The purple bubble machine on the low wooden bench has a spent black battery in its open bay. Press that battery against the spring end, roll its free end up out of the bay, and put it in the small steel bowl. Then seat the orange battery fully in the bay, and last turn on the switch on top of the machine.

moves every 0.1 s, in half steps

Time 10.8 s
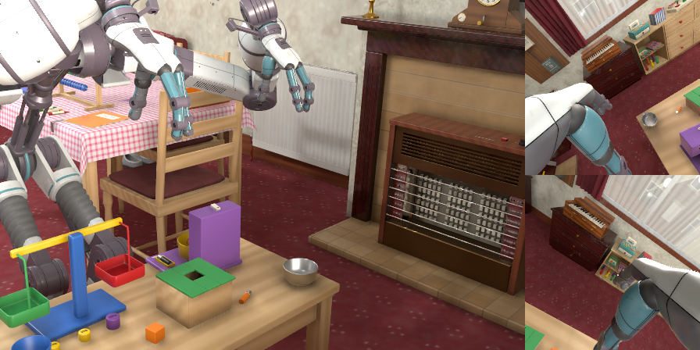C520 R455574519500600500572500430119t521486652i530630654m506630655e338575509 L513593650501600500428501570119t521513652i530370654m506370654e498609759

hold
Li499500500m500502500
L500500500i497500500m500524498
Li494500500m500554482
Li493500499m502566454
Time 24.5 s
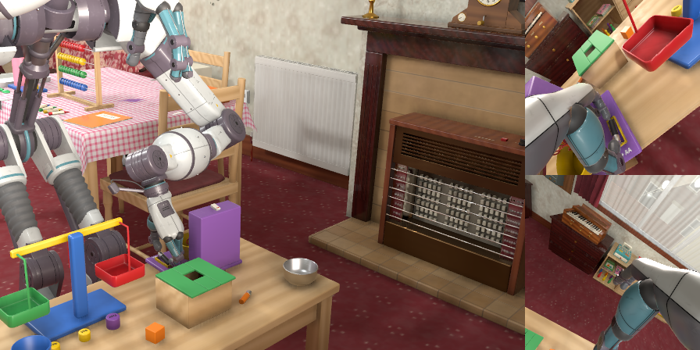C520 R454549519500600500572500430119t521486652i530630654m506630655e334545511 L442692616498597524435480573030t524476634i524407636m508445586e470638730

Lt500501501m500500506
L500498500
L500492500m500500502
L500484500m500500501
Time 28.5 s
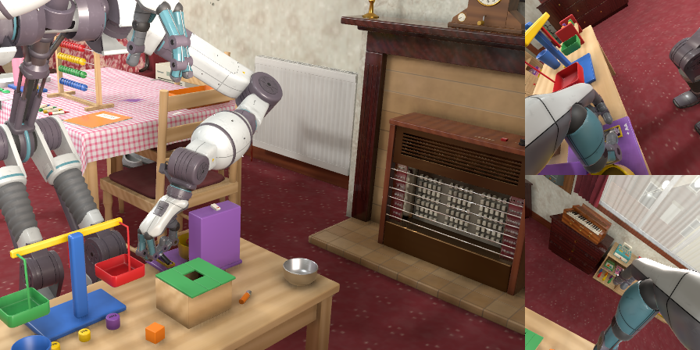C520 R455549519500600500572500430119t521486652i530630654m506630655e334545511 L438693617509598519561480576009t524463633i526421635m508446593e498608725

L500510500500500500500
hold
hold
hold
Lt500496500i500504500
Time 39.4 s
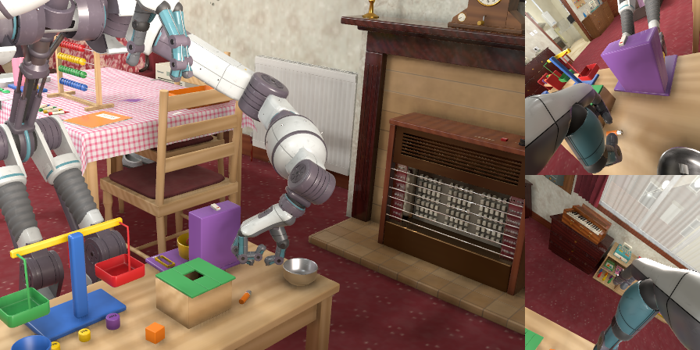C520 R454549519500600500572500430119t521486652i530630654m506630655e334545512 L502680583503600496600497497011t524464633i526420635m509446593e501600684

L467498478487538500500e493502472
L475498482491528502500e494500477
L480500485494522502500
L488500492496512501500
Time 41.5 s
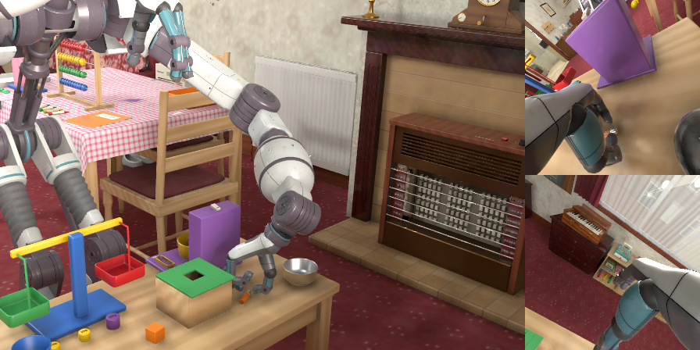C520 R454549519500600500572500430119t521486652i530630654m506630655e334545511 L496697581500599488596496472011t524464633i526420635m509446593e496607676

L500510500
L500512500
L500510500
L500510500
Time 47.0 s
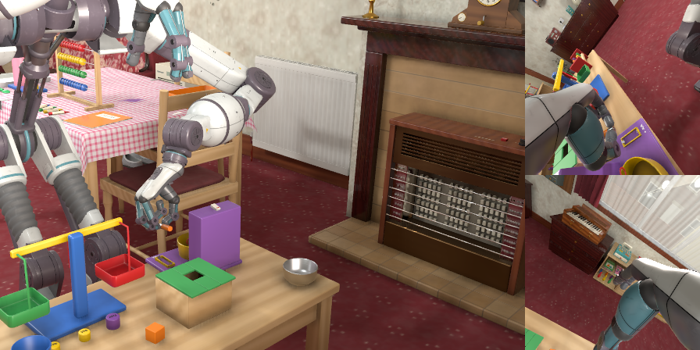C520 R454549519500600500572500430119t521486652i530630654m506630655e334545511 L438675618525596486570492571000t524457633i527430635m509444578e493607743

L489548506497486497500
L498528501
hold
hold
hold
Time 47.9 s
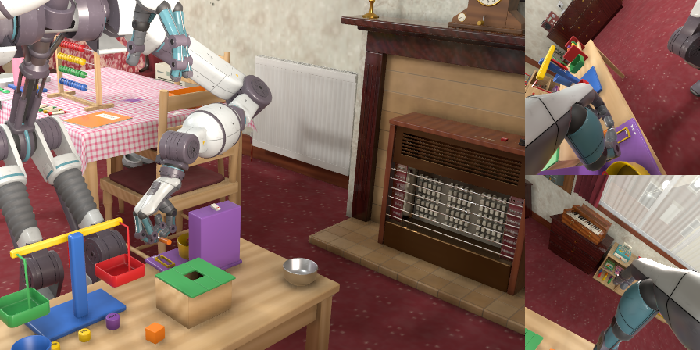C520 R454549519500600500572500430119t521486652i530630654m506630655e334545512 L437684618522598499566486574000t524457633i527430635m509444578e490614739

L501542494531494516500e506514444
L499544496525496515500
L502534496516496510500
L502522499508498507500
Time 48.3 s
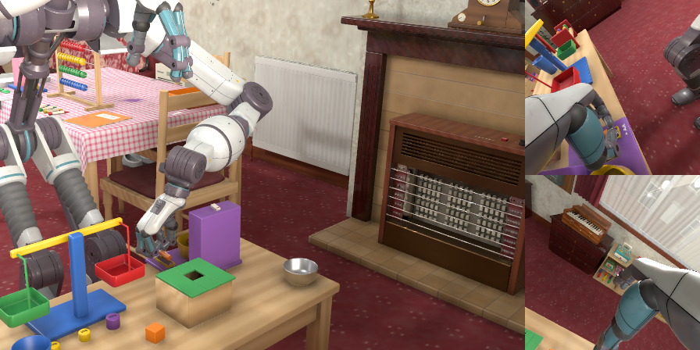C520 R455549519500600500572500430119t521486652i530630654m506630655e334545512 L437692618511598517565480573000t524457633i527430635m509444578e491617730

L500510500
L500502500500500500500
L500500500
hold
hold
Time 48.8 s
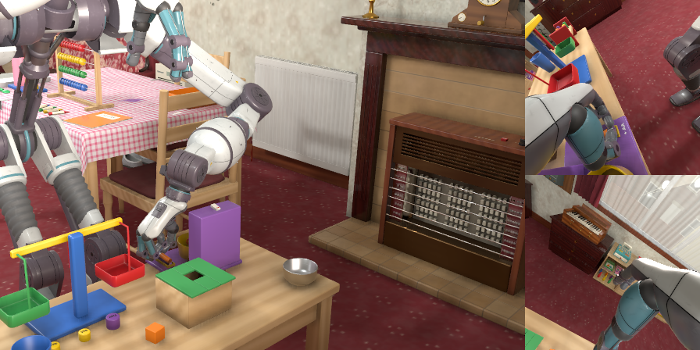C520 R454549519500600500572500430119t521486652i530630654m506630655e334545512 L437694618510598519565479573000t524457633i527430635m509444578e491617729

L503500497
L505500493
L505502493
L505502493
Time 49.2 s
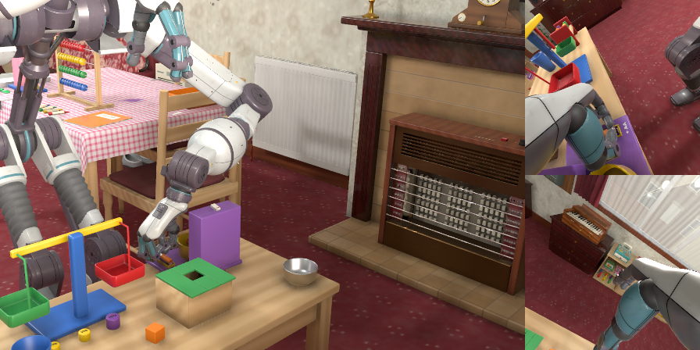C520 R454549519500600500572500430119t521486652i530630654m506630655e334545512 L438694617510598519565479573000t524457633i527430635m509444578e491617728

L503500495499500498500
L503500497497500497500
L500504500495502494500
L500508500492502491500
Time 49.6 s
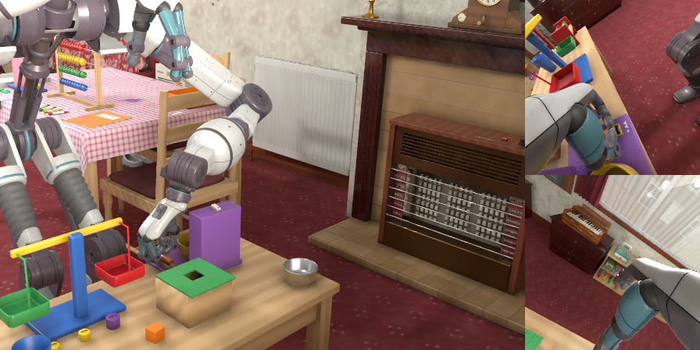C520 R454549519500600500572500430119t521486652i530630654m506630655e334545512 L439694617514598516565479573000t524457633i527430635m509444578e490617729

L498508501494502492500
L500500500500500500500
L500500500501500502500
hold
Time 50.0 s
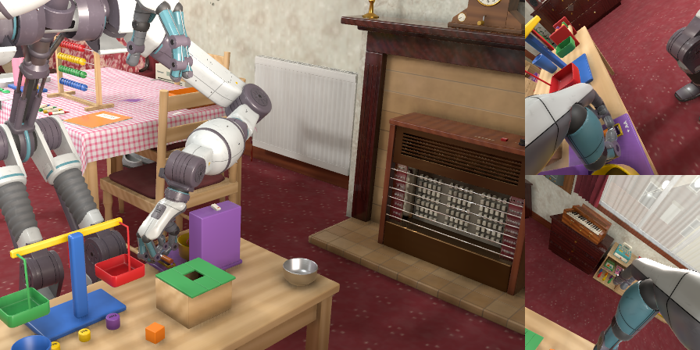C520 R455549519500600500572500430119t521486652i530630654m506630655e334545512 L439694616515598514565479573000t524458633i527431635m509444578e490618729

hold
L501500502
hold
Lt500495498i501505498
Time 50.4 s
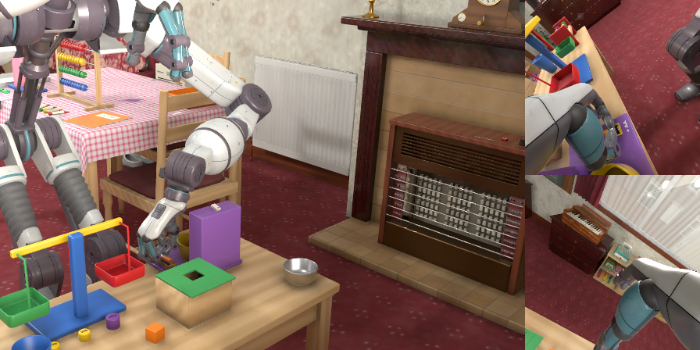C520 R454549519500600500572500430119t521486652i530630654m506630655e334545512 L439694617515598514565479573000t524458633i527431635m509444578e490618729

Lt500498499i500502499
Lt500501500i500499500
hold
Lt500501500i500499500
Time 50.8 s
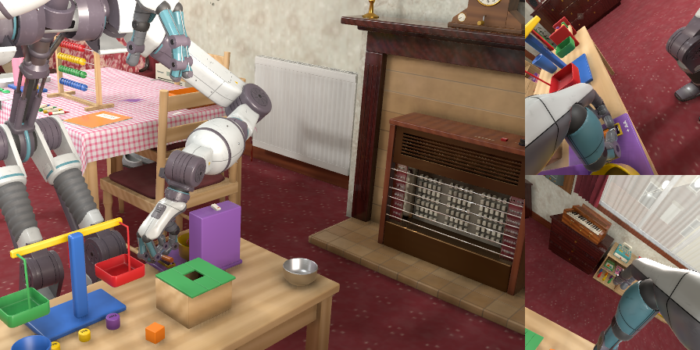C520 R454549519500600500572500430119t521486652i530630654m506630655e334545512 L439694617515598514565479573001t524459633i527430635m509444578e490618729

Lt500501500i500498500
Lt500502500i499497500
Lt500502500
Lt500501500i499498500
Lt500499500
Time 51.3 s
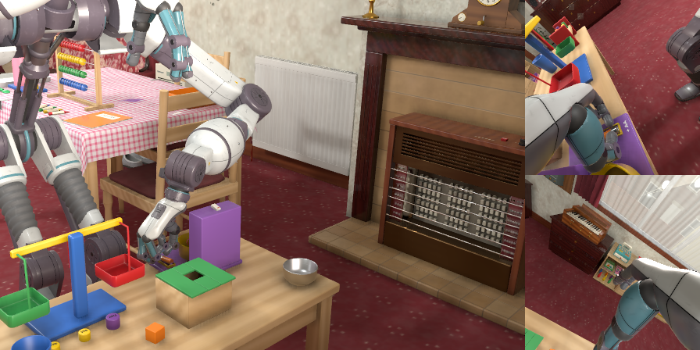C520 R454549519500600500572500430119t521486652i530630654m506630655e334545512 L439694617515598514565479573004t524460633i527427635m509444578e490618729

Li500499500
L500498500499500498500
L500494500497500497500
L500488503i500498500m500501505
L500486503m500500507
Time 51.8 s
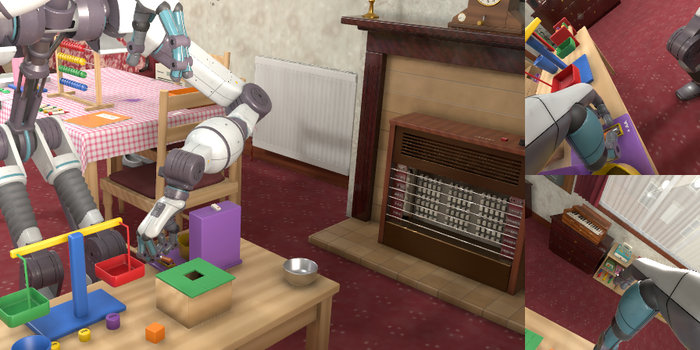C520 R454549519500600500572500430119t521486652i530630654m506630655e334545512 L439693617517598513565479573004t524459633i527426635m509444580e490617730

L502490499m500500507
L502496499m500500507
Lm500501506
Lm500501506
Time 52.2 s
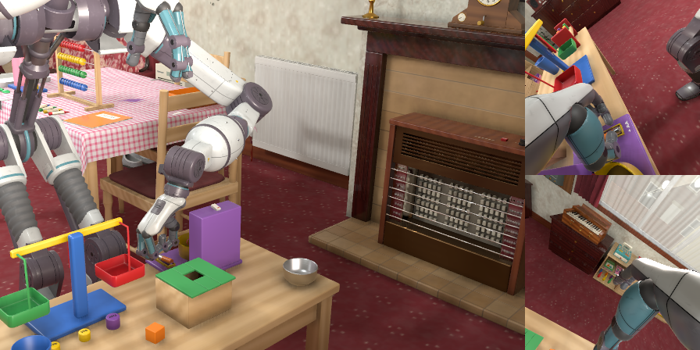C520 R454549519500600500572500430119t521486652i530630654m506630655e334545512 L439692617517598513565479573004t524459633i527424635m509445589e491617730

hold
L501500502495498504500t500496500i500504500
L506498501489496509500t500495500
L506500501491496508500i500504500
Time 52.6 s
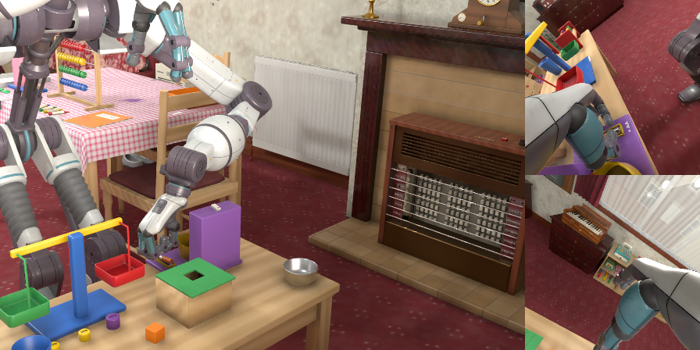C520 R454549519500600500572500430119t521486652i530630654m506630655e334545511 L439692617513599510564484575000t524456633i527427635m509446593e490616733

Lt500497500i501504500
L498506501t500497500i501504500
L500508500i501504500
L500510500t500497500i500504500
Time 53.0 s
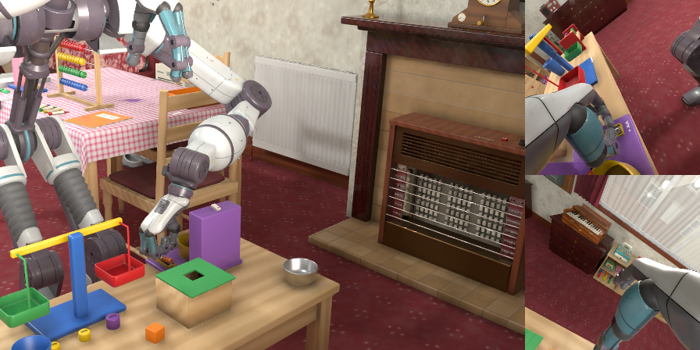C520 R454549519500600500572500430119t521486652i530630654m506630655e334545511 L439693617512599508564486576000t524453633i528432635m509446593e490616734

L500510500t500496500
L500510500
L500510500t500499499i500502499
L500500500t501498498i501504498m500500497
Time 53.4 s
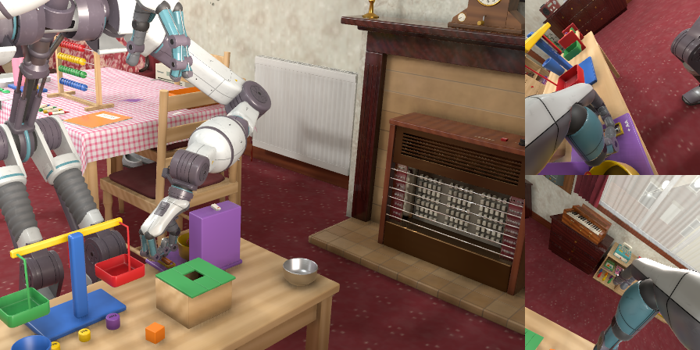C520 R454549519500600500572500430119t521486652i530630654m506630655e334545512 L439694616512599508564486576000t524450633i528433635m509446593e490616734

Lm500501496
hold
Lt500498499m500500496
hold
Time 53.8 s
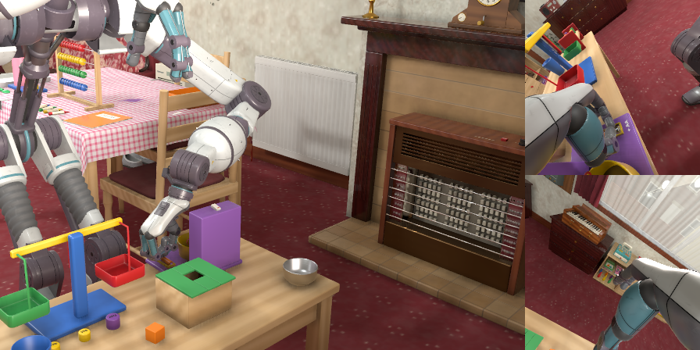C520 R454549519500600500572500430119t521486652i530630654m506630655e334545512 L439694616512599508564486576000t525451632i528435635m509446588e490616734

Lm500499497
L500498500
L500478500497500500500t500499500i500501500
L501452502494500499500
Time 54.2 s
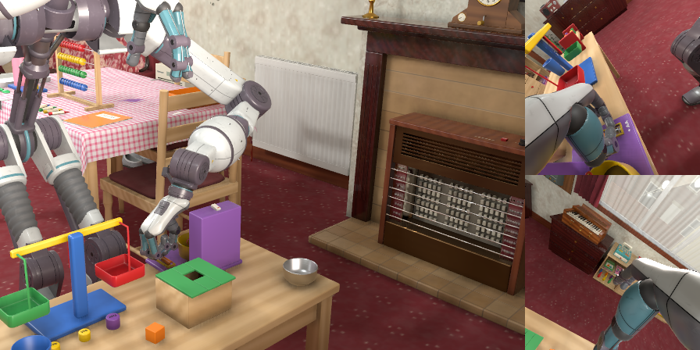C520 R455549519500600500572500430119t521486652i530630654m506630655e334545512 L439692616512599508564486576000t524451632i528435635m509445585e490616735

L505418503492500496500
L513390503488500494500
L537384504484498493500
L562396504481498492500
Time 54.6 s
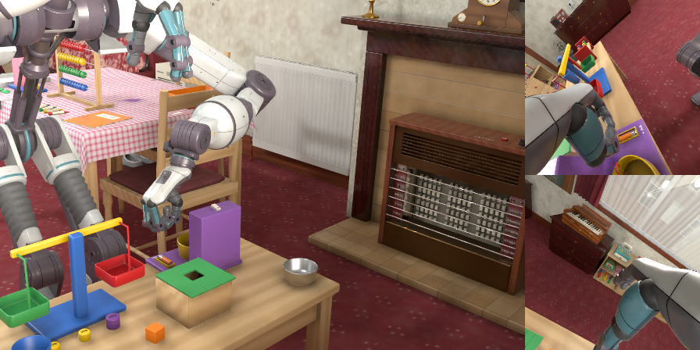C520 R454549519500600500572500430119t521486652i530630654m506630655e334545512 L443671617516599498563491577000t524451633i528434635m509445585e494607741

L583408505481498492500
L593414504482500494500
L586426505486500496500e516424546
L574438502489498496500
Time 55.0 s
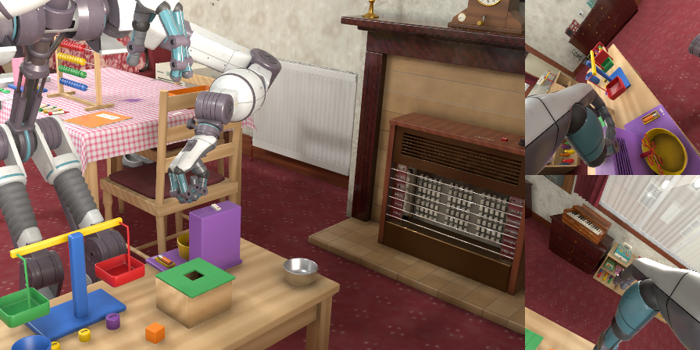C520 R454549519500600500572500430119t521486652i530630654m506630655e334545511 L461652618521597486562498578000t524451633i528434635m509445585e498591752

L558452499492498496500
L544464500495500497500
L524482501
L510494500
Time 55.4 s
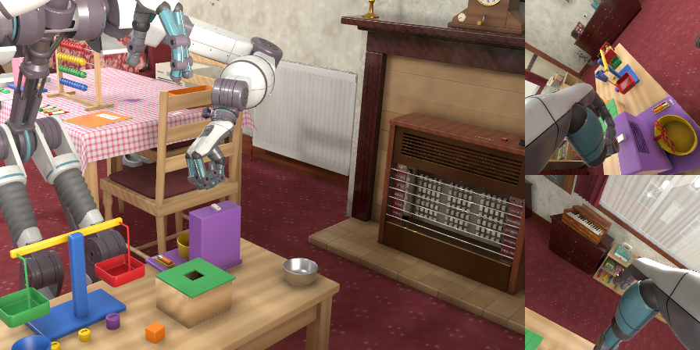C520 R455549519500600500572500430119t521486652i530630654m506630655e334545512 L470644618523596482562500579000t524451633i528434635m509445585e499584756

hold
hold
L502510496506500508500
L505522493511500517500
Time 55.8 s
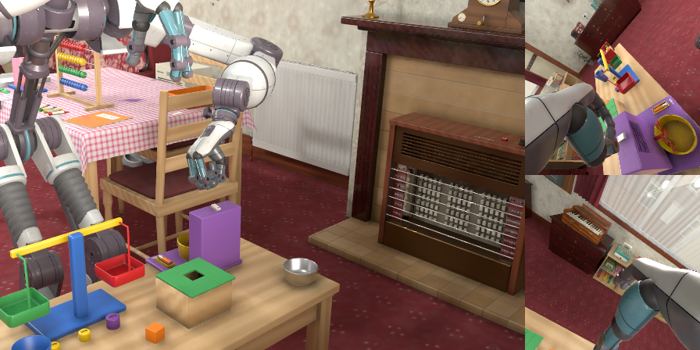C520 R454549519500600500572500430119t521486652i530630654m506630655e334545512 L471645617521596483562500579000t524451633i528434635m509445585e499585755

L510534490515498519500
L511542491516498520500
L505534493511500514500
L502522499
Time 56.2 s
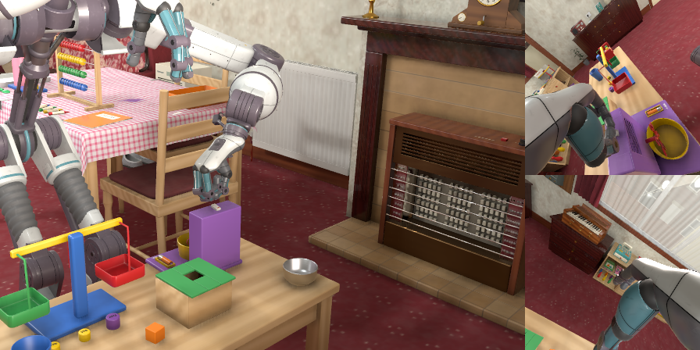C520 R455549519500600500572500430119t521486652i530630654m506630655e334545512 L472652616509599493561500579000t524451633i528434635m509445585e500589750

hold
hold
L500500500
Li500501499
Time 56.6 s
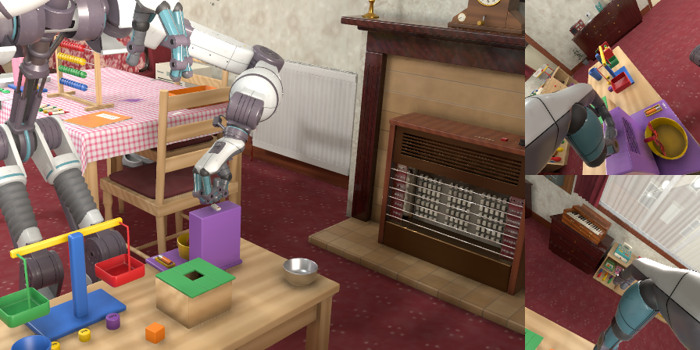C520 R454549519500600500572500430119t521486652i530630654m506630655e334545512 L472654616508599494561500579000t524451633i528434635m509445585e500590749

L500502500
L500504500
L500508500
L500508500
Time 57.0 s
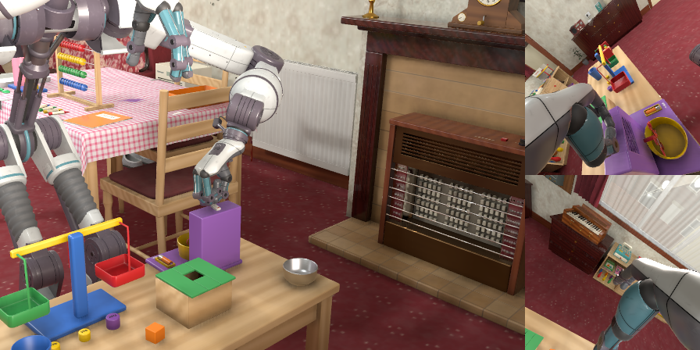C520 R454549519500600500572500430119t521486652i530630654m506630655e334545512 L472655616508599494561500579000t524451633i528434635m509445585e500590749

L500508500
L500510500
L502512499
L502510499t500499500
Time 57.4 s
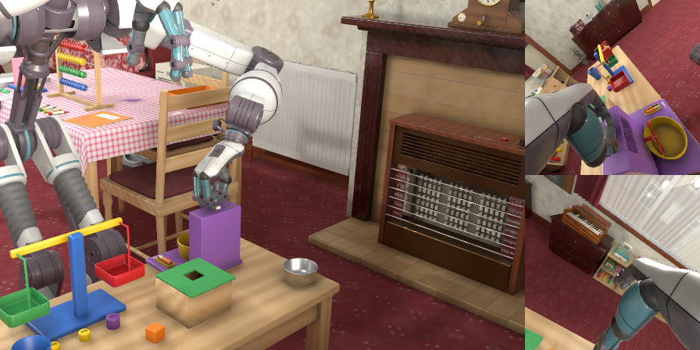C520 R454549519500600500572500430119t521486652i530630654m506630655e334545512 L472656616508599493561500579000t524451632i528435634m509445585e499591749

L500500500t501497499i501503499
Lt501494498i501506498m500500498
L502500499m500500496
hold
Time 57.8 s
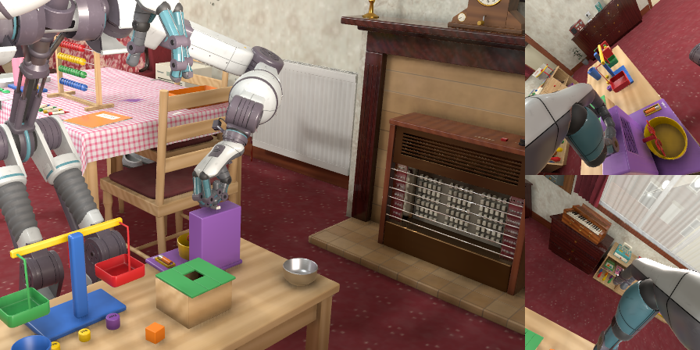C520 R454549519500600500572500430119t521486652i530630654m506630655e334545512 L472656616508599494561500579000t524451632i528435635m509445583e499591749

Lm500500496
Lm500499497
hold
Lt501495498i501505498m500499498
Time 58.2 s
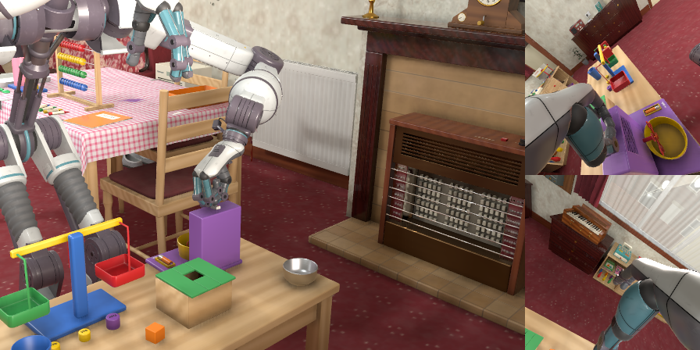C520 R454549519500600500572500430119t521486652i530630654m506630655e334545512 L472656616508599494561500579000t524451633i528435635m509444579e500591749

Lt500497499i500503499
Lt500498499i500502499m500500501
hold
L503492500t500500499i500500499m500501503
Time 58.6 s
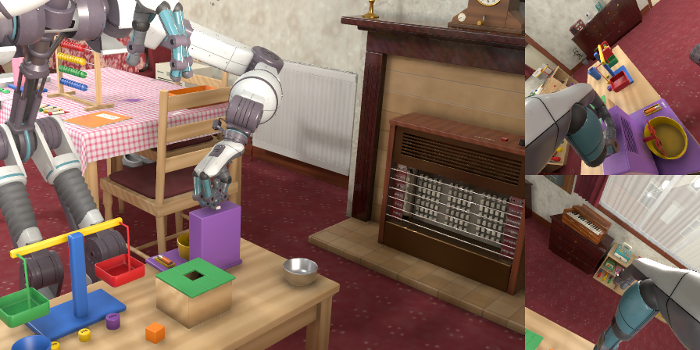C520 R454549519500600500572500430119t521486652i530630654m506630655e334545512 L472656616508599494561500579000t524451633i528435635m509444580e500591749

L502474499t500508501i499490501m500501506
L495450504499500498500t500517502i497481500m500500507
L483432514497500497500t500519502i497479500m500500508
L475422523496500495500t500514502m500500507
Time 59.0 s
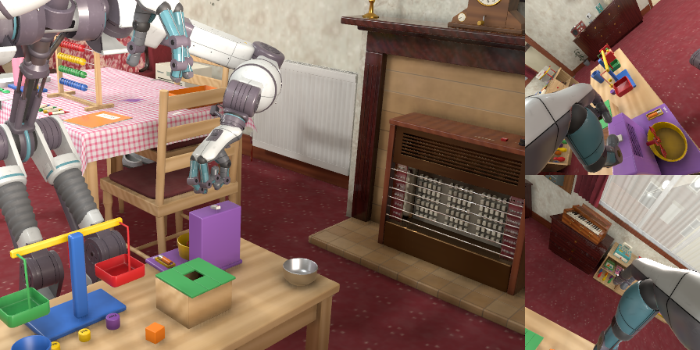C520 R455549519500600500572500430119t521486652i530630654m506630655e334545512 L470644618510599492561500579018t524468634i525415635m509445588e500587751

L467422529495500494500t500507500m500501506
L469438528495502494500t501502499
L478458520t500501498
L489478509499500498500
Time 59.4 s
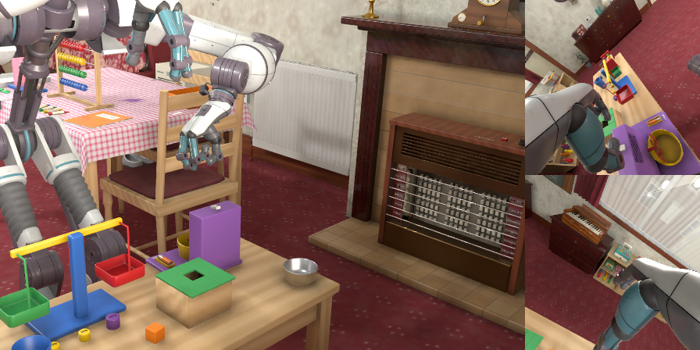C520 R454549519500600500572500430119t521486652i530630654m506630655e334545512 L464632623514598489562500579023t524472633i525412635m509446593e500580757

L497492503
hold
hold
hold
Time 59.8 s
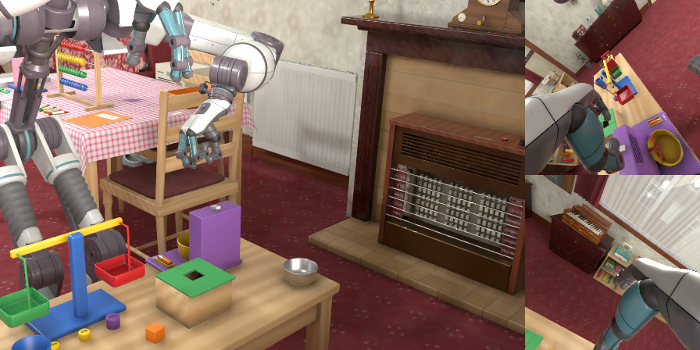C520 R455549519500600500572500430119t521486652i530630654m506630655e334545512 L464631623514598489561500579023t524472633i525412635m509446593e500579758

hold
hold
hold
hold
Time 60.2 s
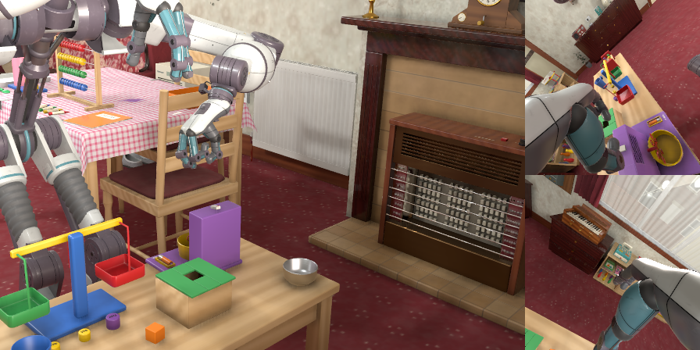C520 R455549519500600500572500430119t521486652i530630654m506630655e334545512 L464631623514598489561500579023t524472633i525412635m509446593e500579758

hold
hold
hold
hold
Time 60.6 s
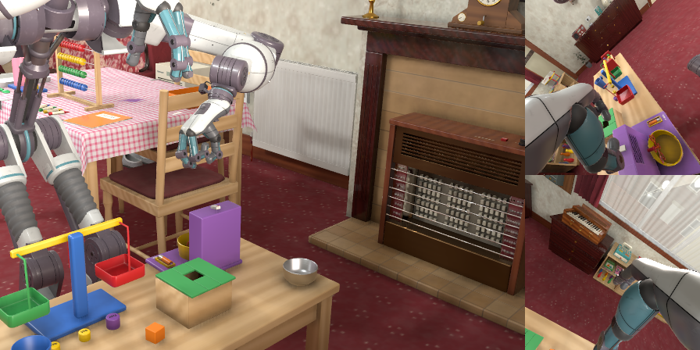C520 R455549519500600500572500430119t521486652i530630654m506630655e334545512 L464631623514598489561500579023t524472633i525412635m509446593e500579758

hold
hold
hold
hold
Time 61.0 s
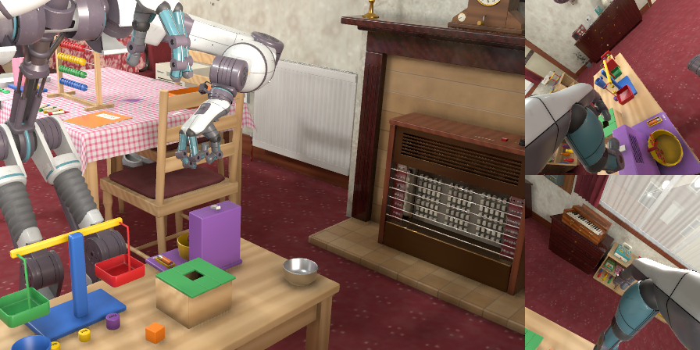C520 R455549519500600500572500430119t521486652i530630654m506630655e334545512 L464631623514598489561500579023t524472633i525412635m509446593e500579758

hold
hold
hold
hold
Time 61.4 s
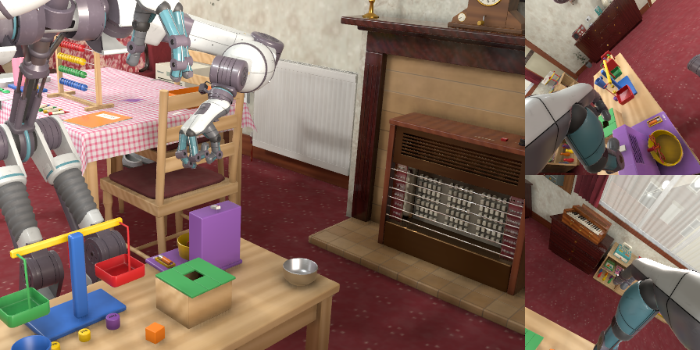C520 R455549519500600500572500430119t521486652i530630654m506630655e334545512 L464631623514598489561500579023t524472633i525412635m509446593e500579758

hold
hold
hold
hold
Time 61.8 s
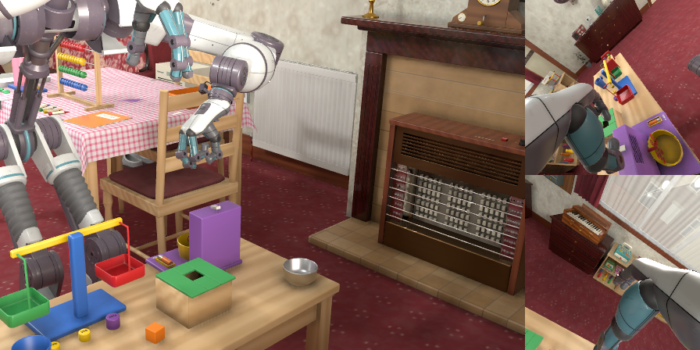C520 R455549519500600500572500430119t521486652i530630654m506630655e334545512 L464631623514598489561500579023t524472633i525412635m509446593e500579758

hold
hold
hold
hold
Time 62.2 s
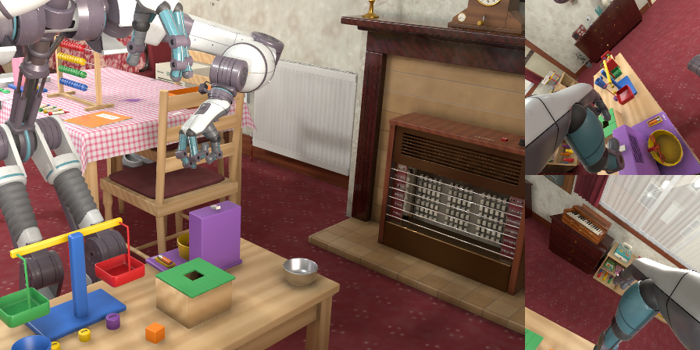C520 R455549519500600500572500430119t521486652i530630654m506630655e334545512 L464631623514598489561500579023t524472633i525412635m509446593e500579758

hold
hold
hold
hold
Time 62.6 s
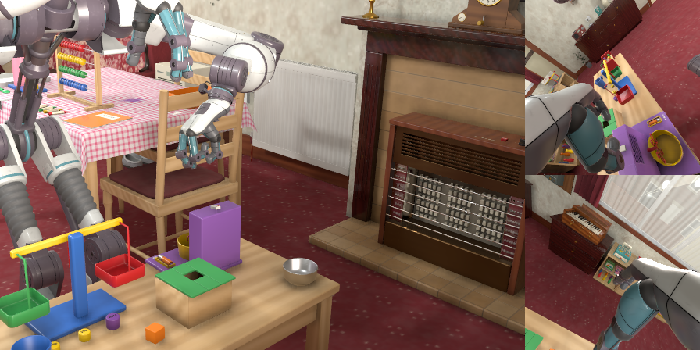C520 R455549519500600500572500430119t521486652i530630654m506630655e334545512 L464631623514598489561500579023t524472633i525412635m509446593e500579758

hold
hold
hold
hold
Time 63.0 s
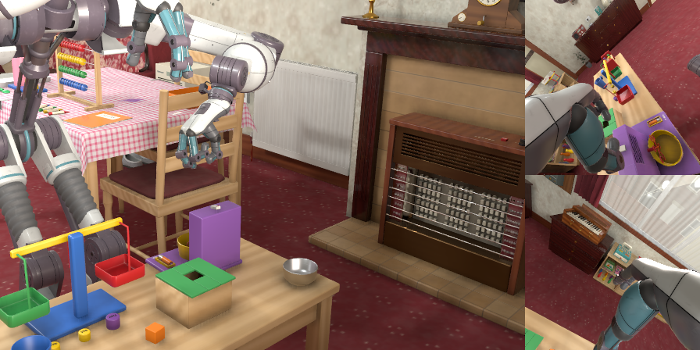C520 R455549519500600500572500430119t521486652i530630654m506630655e334545512 L464631623514598489561500579023t524472633i525412635m509446593e500579758

hold
hold
hold
hold
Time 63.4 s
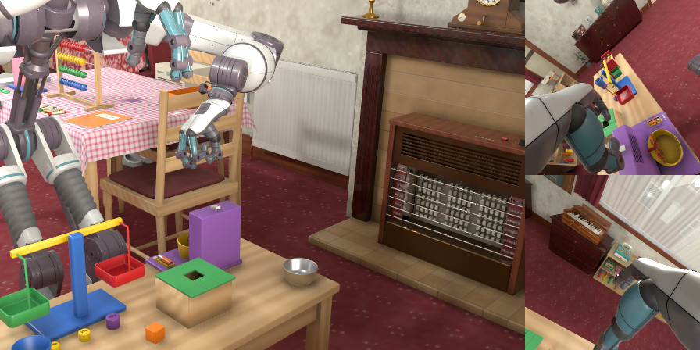C520 R455549519500600500572500430119t521486652i530630654m506630655e334545512 L464631623514598489561500579023t524472633i525412635m509446593e500579758

hold
hold
hold
hold
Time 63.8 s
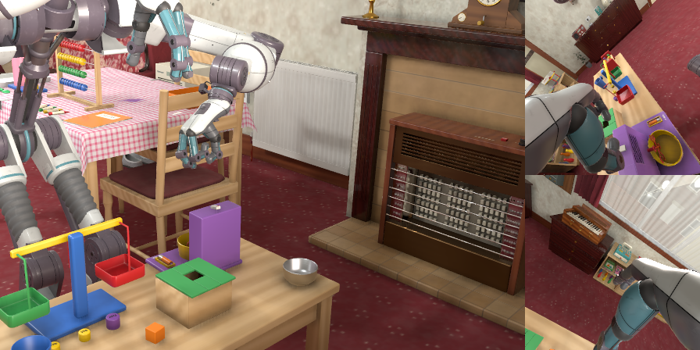C520 R455549519500600500572500430119t521486652i530630654m506630655e334545512 L464631623514598489561500579023t524472633i525412635m509446593e500579758

hold
hold
hold
hold
